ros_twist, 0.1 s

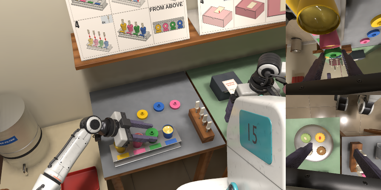R 422 -177 170, 0 0 -100, 0 100 0, 128. L 432 183 105, 15 -81 -57, 98 18 0, 51. Base. Camera -87 225 932, 66 -2 -75, -9 -99 -5

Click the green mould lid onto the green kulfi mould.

right_twist: {linear: {x: 0.000, y: 0.000, z: 0.000}, angular: {x: 0.00, y: 0.00, z: 0.00}}
right_gripper: {position: 0.128}
left_twist: {linear: {x: 0.000, y: 0.000, z: 0.000}, angular: {x: 0.00, y: 0.00, z: 0.00}}
left_gripper: {position: 0.041}
cmd_vel: {linear: {x: 0.000, y: 0.000}, angular: {z: 0.00}}
